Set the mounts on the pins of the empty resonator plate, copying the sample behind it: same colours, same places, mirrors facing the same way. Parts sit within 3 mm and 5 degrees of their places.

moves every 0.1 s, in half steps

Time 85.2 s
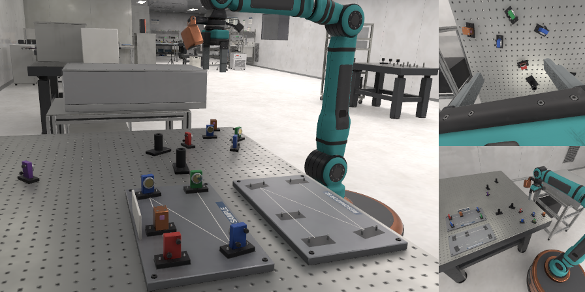C515 R493523589500600500548500412110

R502498501
R494512491496500507500
R481532478490498520487
R469556466484496530500
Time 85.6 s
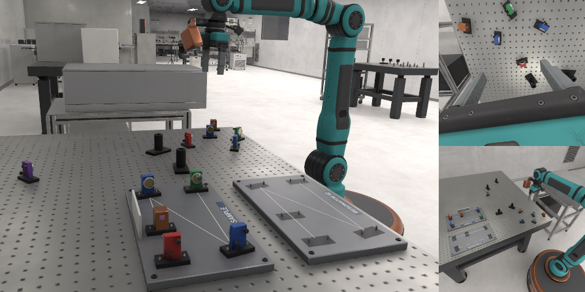C515 R492525587497600498548500412098

R462576459478496538487
R459588456476496542500
R458594455474496545487
R459596456474494545500
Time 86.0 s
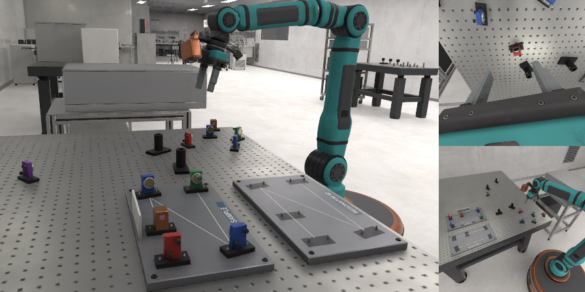C515 R484540579473595484550500414072

R463598458474494545488
R468598464472496544500
R475600472471496546500
R481594481473496542500
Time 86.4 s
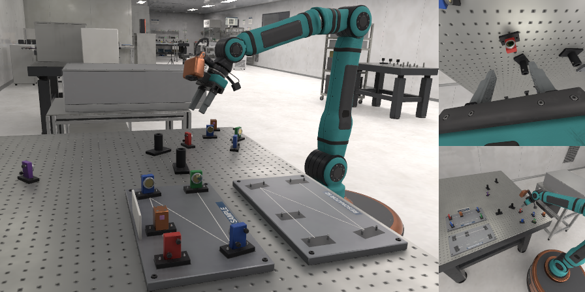C515 R478557573452582470553500415060

R489584488477496537500
R494560494483498527500
R498534499
hold
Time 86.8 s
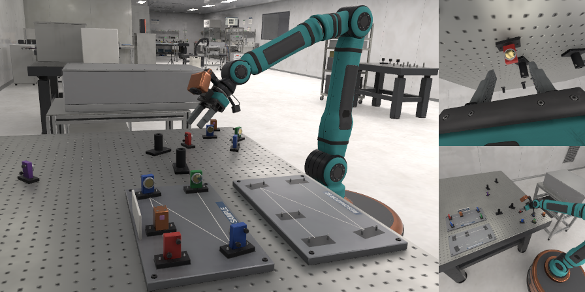C515 R477567572441571462554500416060

hold
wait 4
R503496502
hold
hold
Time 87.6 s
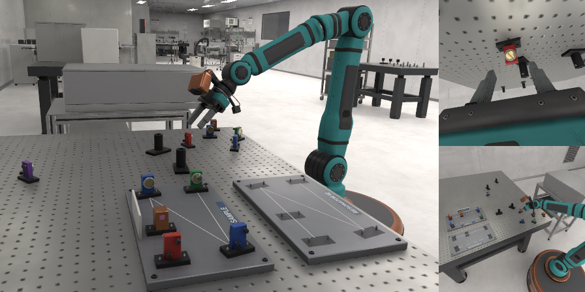C515 R477567572441571462554500416060

hold
R500498500
R493506496
R485514490
R476526482499498502500
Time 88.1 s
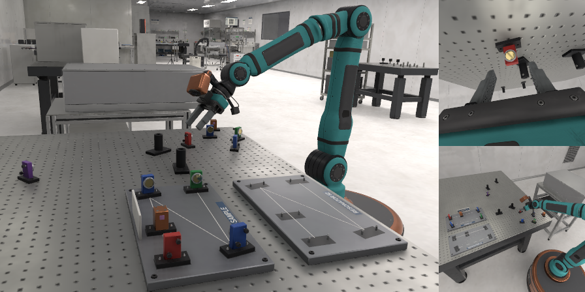C515 R476568571441571462554500416060

R471534479
R472538480
R478538486
R488534493
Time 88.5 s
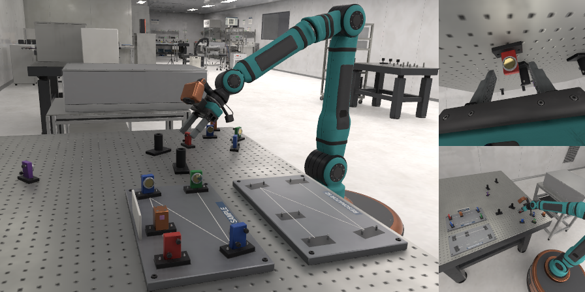C515 R471575568441570461555500416060

R495526497
R500516500
hold
R502502501
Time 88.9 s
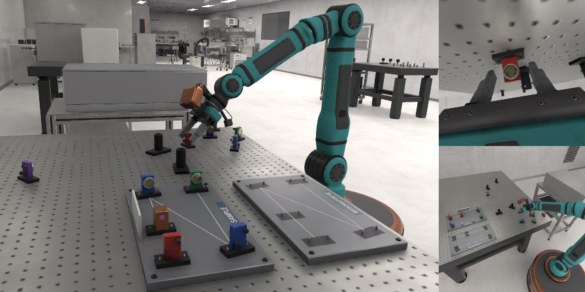C515 R471578568441570461555500416060

R502500501500500500460
R502498501500500500460
R502498501500500500460
R502496501500500500467
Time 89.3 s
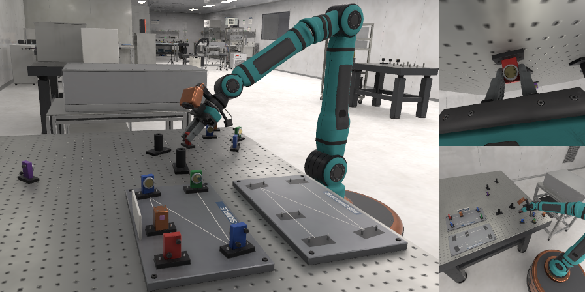C515 R471578568441570461555500416026

hold
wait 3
R503476499500498500500
R505452496500496500500
R509420482500488500500
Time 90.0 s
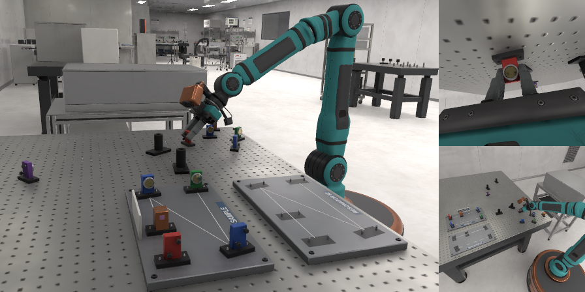C515 R471575568441571461555500417026

R518402464500482500500
R529400435500476500500
R540410410499474502500
R549428389499472502500
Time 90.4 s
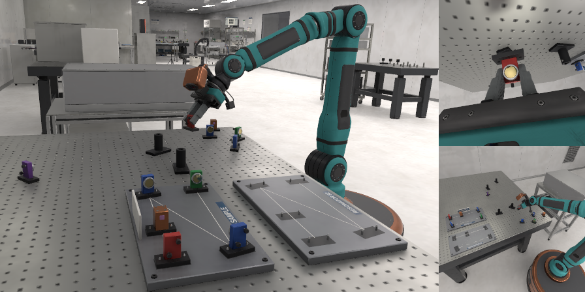C515 R475560559446571455564500423026

R554448376499472502500
R559464369498470499500
R559476365498470499500
R561486366498470499500
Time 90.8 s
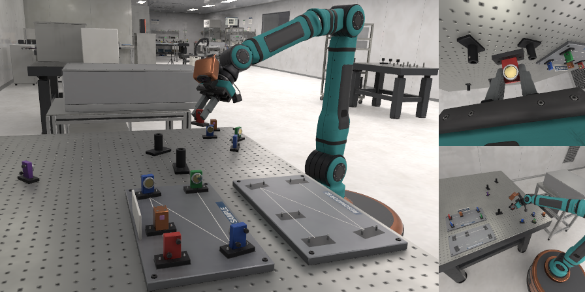C515 R483553538453571447576501435026

R560492363498472499500
R562496364497472501500
R562496364497472501500
R561498366497470501500
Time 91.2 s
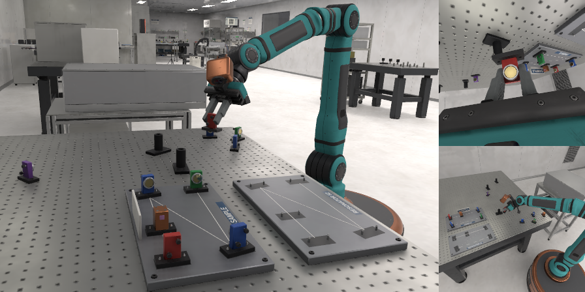C515 R493552516462570440585501447026

R561498366498470499500
R559500365498470499500
R561498366498472499500
R561500366498472499500
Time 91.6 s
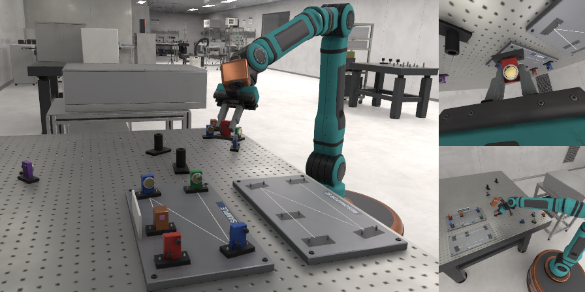C515 R502552494472570435592501462026

R562498367498472499500
R561498366497470501500
R561498366498470499500
R560498367498472499500
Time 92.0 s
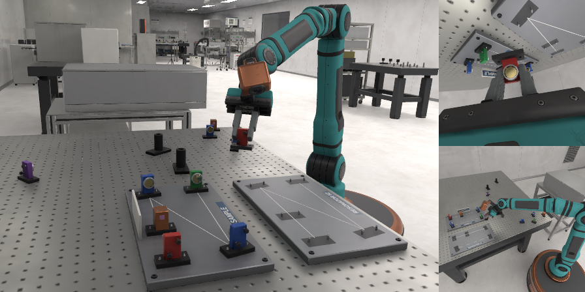C515 R512553472483570431597501477026

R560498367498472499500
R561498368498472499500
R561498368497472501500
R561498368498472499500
